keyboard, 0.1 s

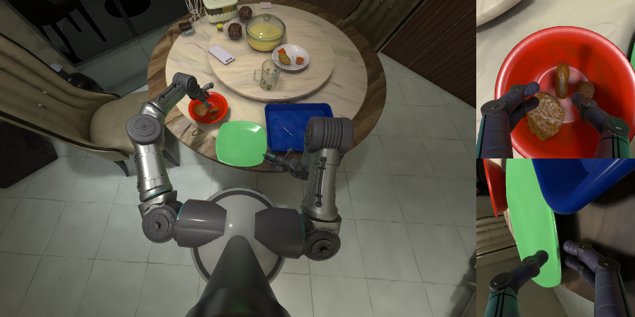R 119 629 252, -70 53 49, 49 84 -21, 14, tips 0 -12 96, 8 12 97, -8 13 97. L -129 563 492, 29 89 35, 34 25 -91, 27, tips 0 19 96, 8 -19 96, -8 -19 96. Camera 1417, 0 93 36, 100 0 0

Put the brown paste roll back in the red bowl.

R> d4 r12 s3 x1 middle 0 -3 0
